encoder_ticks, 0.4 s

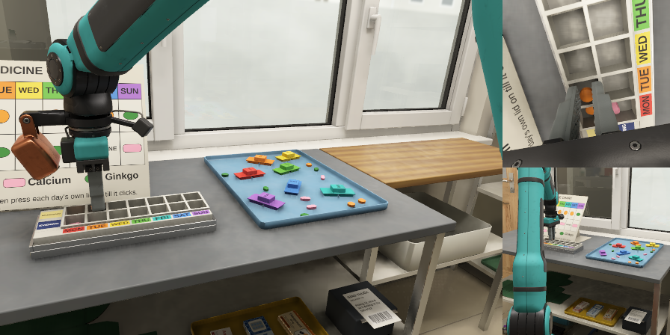R joints -22 17 101 0 62 -61, 733 265 52, 0 0 -100, -99 12 0, 15. Camera 109 324 331, 81 -48 -34, -49 -87 5
1803,2237,3202,2046,2749,1349,15

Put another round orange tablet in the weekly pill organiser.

1805,2237,3202,2046,2749,1347,11
